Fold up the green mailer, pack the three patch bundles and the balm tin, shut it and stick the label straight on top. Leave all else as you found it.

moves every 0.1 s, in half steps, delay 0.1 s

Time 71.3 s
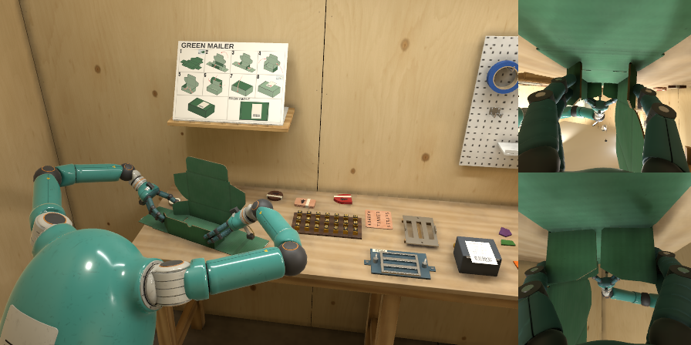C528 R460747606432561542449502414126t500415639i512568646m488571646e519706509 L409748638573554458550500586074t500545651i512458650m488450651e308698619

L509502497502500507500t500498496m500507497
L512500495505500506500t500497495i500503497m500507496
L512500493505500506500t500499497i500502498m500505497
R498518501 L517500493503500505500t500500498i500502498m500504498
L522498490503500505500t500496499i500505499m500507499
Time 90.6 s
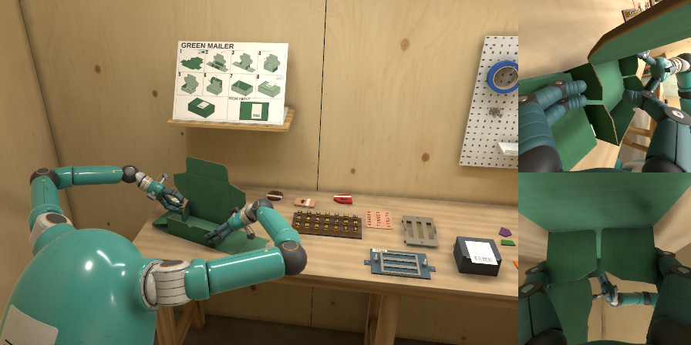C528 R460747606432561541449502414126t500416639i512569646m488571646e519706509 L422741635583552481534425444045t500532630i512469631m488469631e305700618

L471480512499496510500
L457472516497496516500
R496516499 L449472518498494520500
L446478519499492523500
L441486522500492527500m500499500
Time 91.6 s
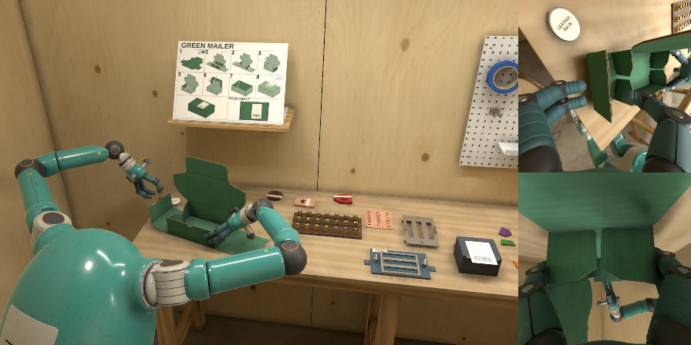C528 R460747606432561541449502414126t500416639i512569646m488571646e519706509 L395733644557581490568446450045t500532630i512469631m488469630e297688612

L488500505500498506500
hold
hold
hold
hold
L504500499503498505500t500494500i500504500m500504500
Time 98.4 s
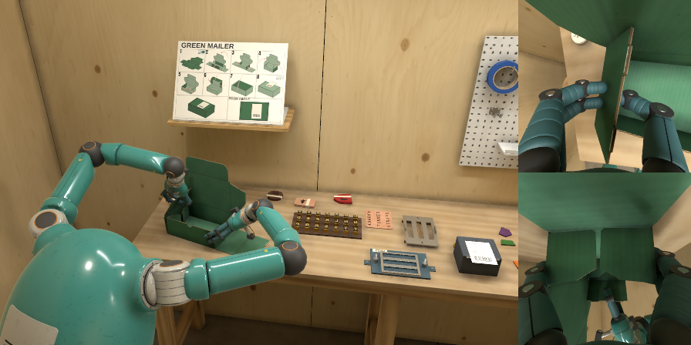C528 R460747606432561541450502414126t500415639i512568646m488571646e519706509 L419733630488588546589530465000t500510630i512495631m488491630e353675619

hold
L501502502500500500500
hold
hold
L502502501
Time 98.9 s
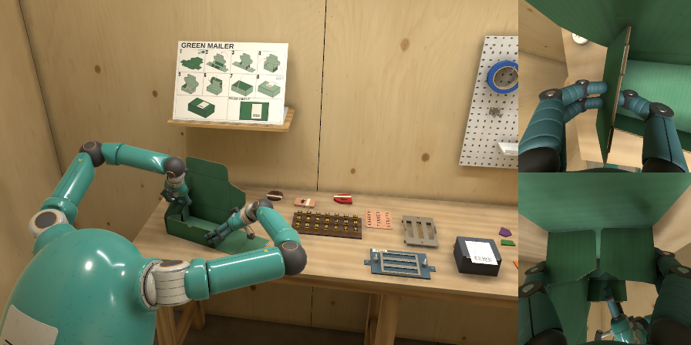C528 R460747606432561541450502414126t500415639i512568646m488571646e519706509 L419733630488588546588531465000t500510630i512495631m488491630e353675619

Lt500493495i500506496m500506498
Lt500498499i500502499m500502500
Lt500501500i500499500m500499500
Lt500502500i500498500m500498500
Lt500503500i500496500m500496500
Lt500504500i500494500m500496500
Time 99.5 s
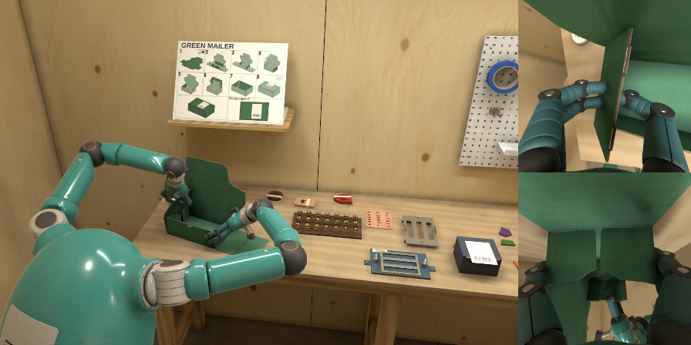C528 R460747606432561541450502414126t500415639i512568646m488571646e519706509 L419733630488588546588530465005t500513631i512493631m488488631e353675619

Lt500513499i500485500m500487499
Lt500519499i500478500m500477499
Lt500515499i500483499m500477498
Rt500521508 Li500489500m500485499
Li500495500m500498500
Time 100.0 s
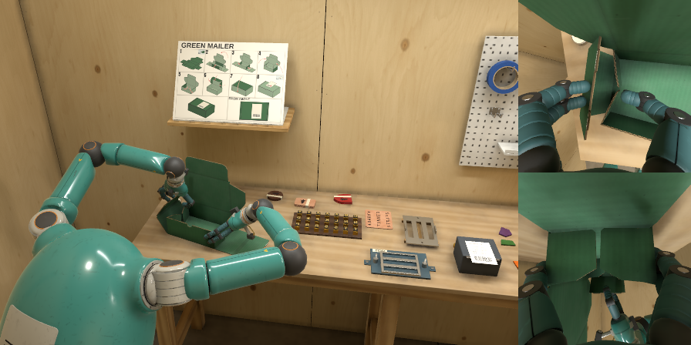C528 R460747606432561541450502414126t500415639i512568646m488571646e519706509 L419733630488588546589530465048t500532629i512471631m488463630e353675619

Lm500505501
L499500502498500499500
L497496503498502493500
L491490508493504488500
L477476514487508481500
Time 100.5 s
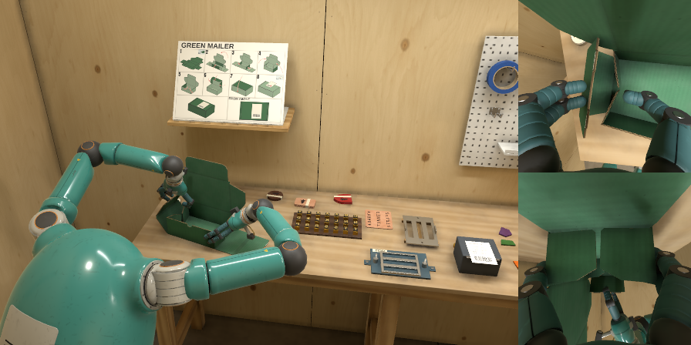C528 R460747606432561541450502414126t500415639i512568646m488571646e519706510 L418732630493590544589525463046t500532630i512469631m488468631e349675620

L467466519482510476500
L461466524478514470500
L461476526475516465500
L461486526474516463500
L460492528474516461500
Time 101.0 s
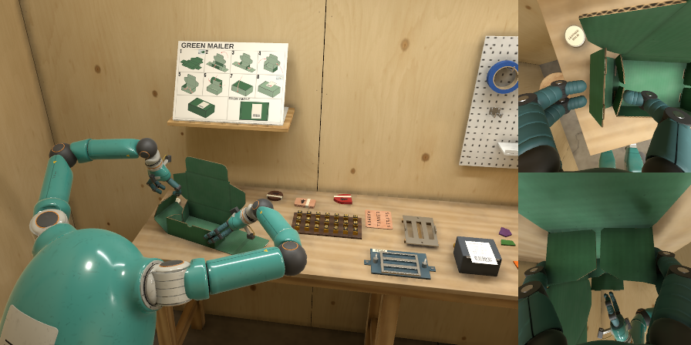C528 R460747606432561541450502414126t500415639i512568646m488571646e519706510 L408725636528594520585486449046t500532630i512469631m488469631e321679619

L456502535475516459500
L449512539473516458500
L442520541475516459500
L444524541480514463500
L457520531485510473500
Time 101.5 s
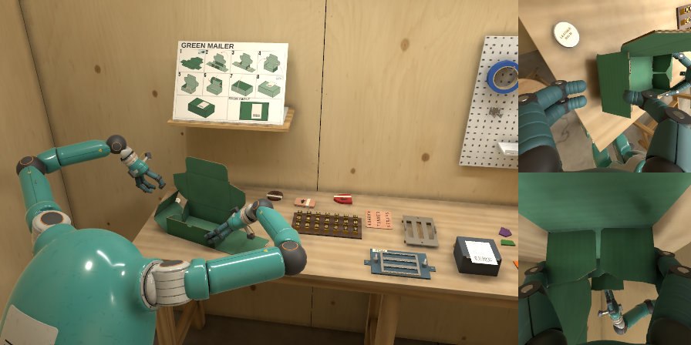C528 R460747606432561541450502414126t500415639i512568646m488571646e519706510 L396728645559580496567449446046t500532630i512469631m488469631e296687611

L475512520490506484500
L489508509496502493500
hold
hold
hold
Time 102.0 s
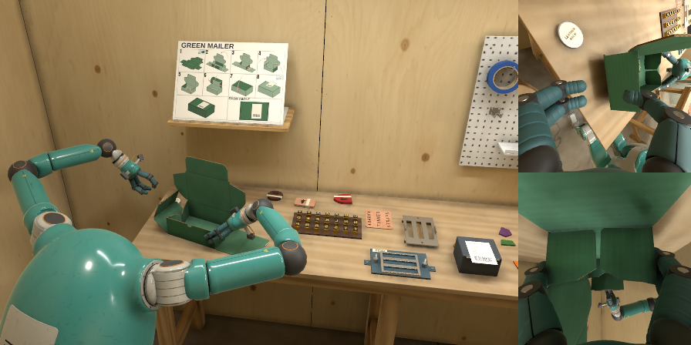C528 R460747606432561541450502414126t500415639i512568646m488571646e519706510 L392729647565575492561441447046t500532630i512469631m488469631e293688609

L501512502497502497500
L506528502496504493500
L510550501494504486500e499510502
L517564499493506481500e502524507
L524562497494508479500e505532510
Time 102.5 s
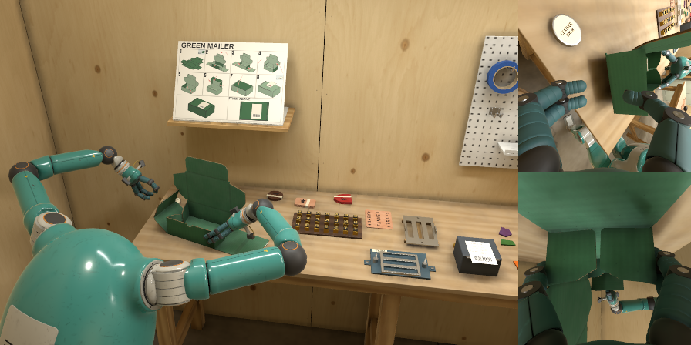C528 R460747606432561541450502414126t500415639i512568646m488571646e519706510 L396741646573567485551432447046t500532630i512469631m488469631e293691610

L530554492494508479500
L536534490495506482500
L542516486498504487500
L545500482500502492500
L545490482502502494500
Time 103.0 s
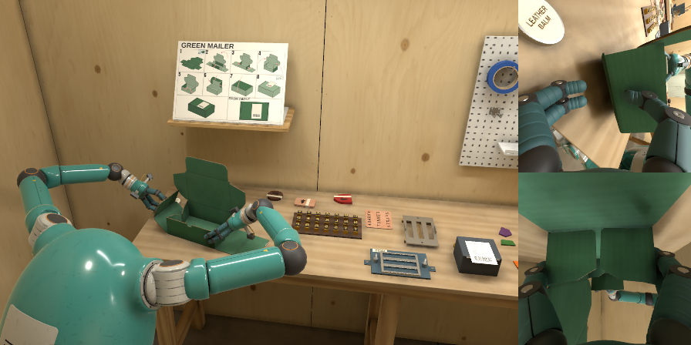C528 R460747606432561541450502414126t500415639i512568646m488571646e519706510 L405746642580556480540425447046t500532630i512469631m488469631e297698613

L545488482502502494500
L546490480502500494500
L543492482502500494500
L541494483502502494500
L538496484
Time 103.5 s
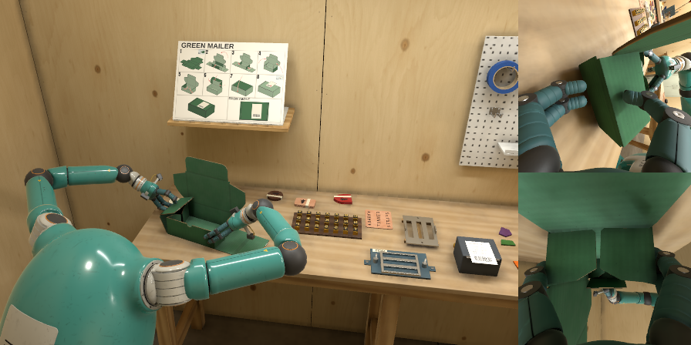C528 R460747606432561541450502414126t500415639i512568646m488571646e519706510 L418743637583552480534424445046t500532629i512469631m488469631e302700616

L531498488503500497500e515494507
L521500494t500499500
L514500496
Li500502500m500502500
Lt500498500i500504500m500503499
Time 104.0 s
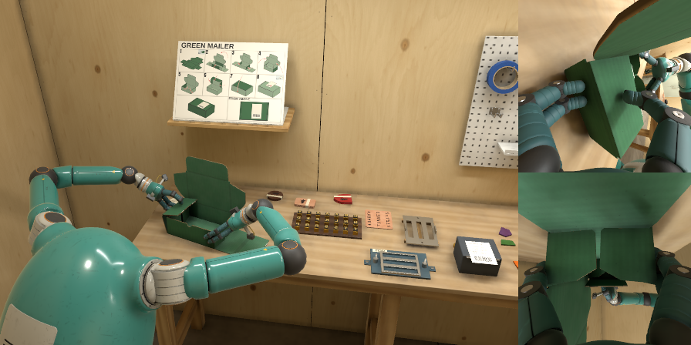C528 R460747606432561541449502414126t500415639i512568646m488571646e518705510 L421742635584551481534424444047t500532629i512467630m488469631e305699618

hold
Li500503500
Rt500519508m500490503
Rt500517508i500478504m500492503 L507502498503500503500
Rt500515507m500493502 L509504499506498506500
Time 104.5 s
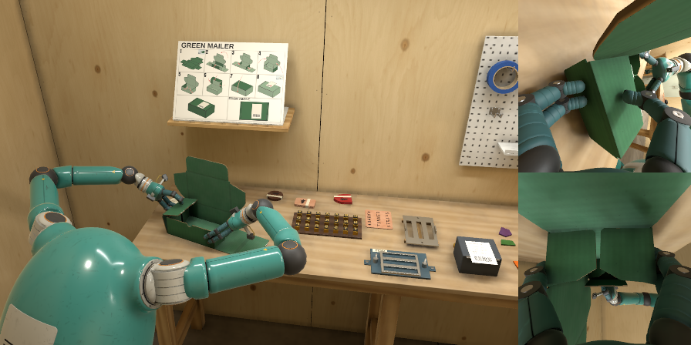C528 R460747606432561541449502414126t500415639i512568646m488571646e518705510 L422742635583552482535425444046t500532630i512468630m488469630e305699618

Rt500515507i500480504m500494502 L511506499512492514500
Rt500514507i500481504m500495502 L511508499517488520500i500503500
R498516499m500496502 L510510501520486523500
Ri500482504 L510512503522486523500
Rt500514507 L507514504522484523500t500497499i500504500m500503500
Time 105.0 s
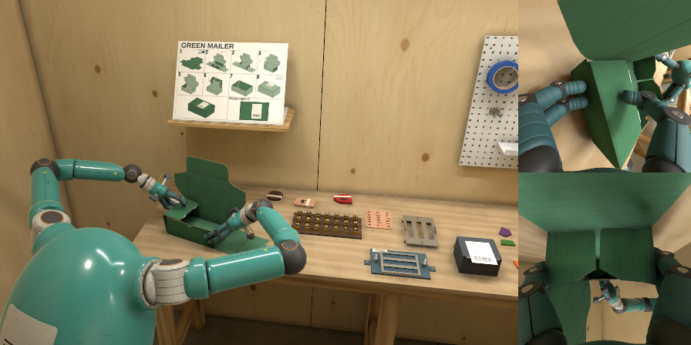C528 R460747606432561541449502414126t500414638i512568646m488572646e518705510 L423744636574567500553442437043t500531629i512470630m488471630e309688618

Ri500483503 L505514506522484523500i500503500
L500516506522482523500t500496499
L500516508522482523500t500497500i500503500m500502500
L500516508522480523500t500497500m500502500e539480508
L497518510522480523500
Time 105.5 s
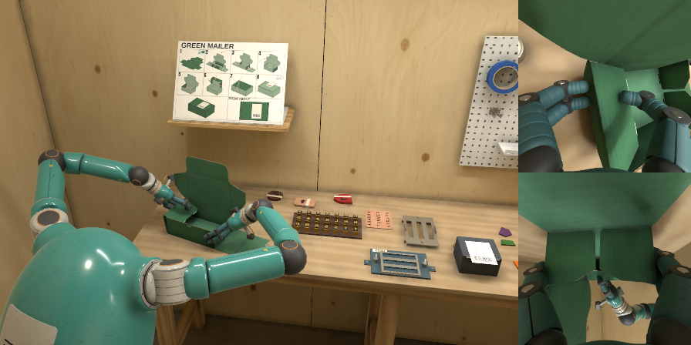C528 R460747606432561541449502414126t500413638i512568646m488572646e518705510 L424746637557578526572468438038t500529628i512473630m488474630e318681620

L497522511517482520500
R501502504500500500500 L501502504498500499500
L499502504
Lt500497501i500502499m500502500
Lt500497500
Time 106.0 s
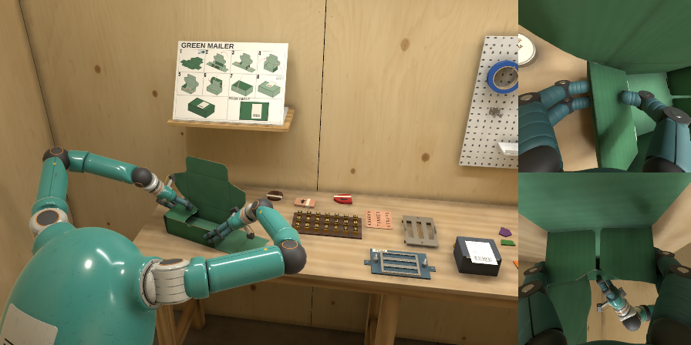C528 R460747606432561541449502414126t500413638i512568646m488572646e518705510 L424746637554578531575472439037t500528628i512474630m488475630e320681620

hold
hold
R499508498 L497518503509494511500
R497514495499498498500 L493534508520484523500
R498516493 L490542514525478527500
Ri500485503m500496501 L487546515524478524500
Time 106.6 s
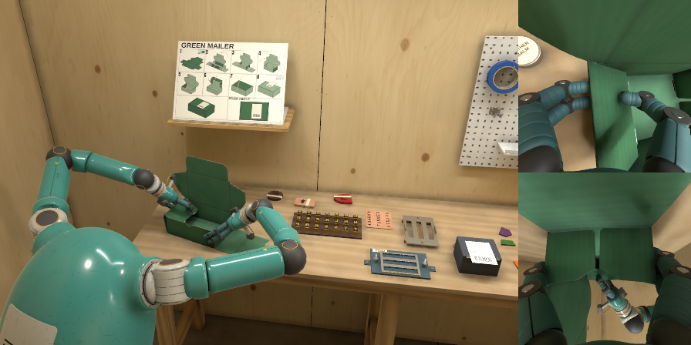C528 R460747606432561541449502414126t500412638i512567646m488571646e518705510 L424746638546578542580484442037t500529625i512474630m488475630e328680621

R499516496496498499500 L487548517517482520500
L484548518512486516500
R499514498m500499501 L482546518507490512500
hold
hold
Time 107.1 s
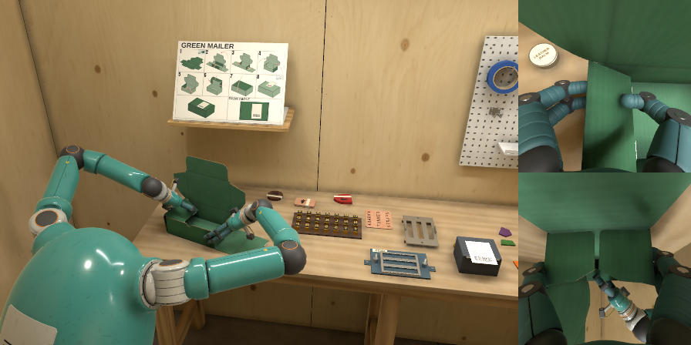C528 R460747606432561541450502414126t500412638i512567646m488571646e518705510 L425747638535575556586497450037t500528621i512473630m488475630e334680622

R501512498t500510505i500491502m500499500 L485538516e508506502
R501508498498498499500t500502501i500498500m500499500 L488530513500498508500t500497508e508500500
R502506501t500499499i500501500m500501500 L491522510501498504500
R502502501500500500500t500498499i500503500m500503500 L494514506501500502500
Rt500499499 L496508505t500498506
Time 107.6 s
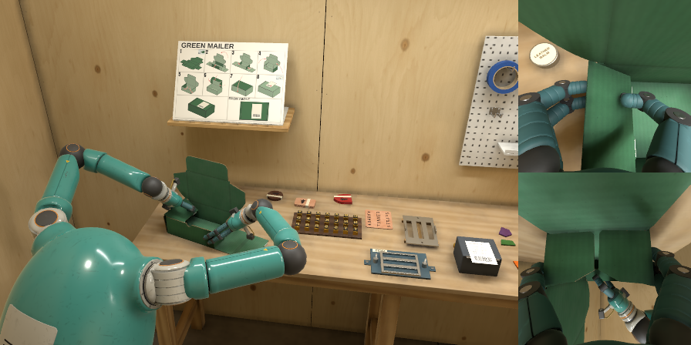C528 R460748605432562540450502413126t500409636i512568646m488572646e518705510 L424746638536575555586496450037t500528623i512473630m488474631e334678621

R501500502 L501504502501500502500
L501504502m500502499
Lt500500502i500502499m500502499
L499506502501500502500i500501500m500501499
Lt500501502
